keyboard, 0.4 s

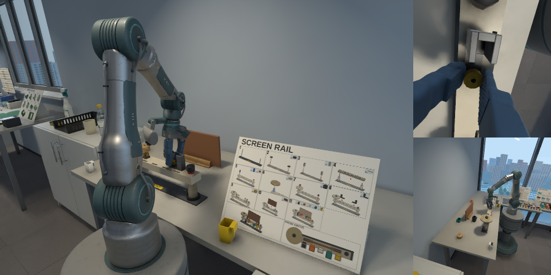R -179 449 985, -15 98 -13, -73 -19 -65, 25. Base. Camera 588, -2 34 94, 100 7 0

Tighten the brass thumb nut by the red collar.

> a2 s2 e1 z15
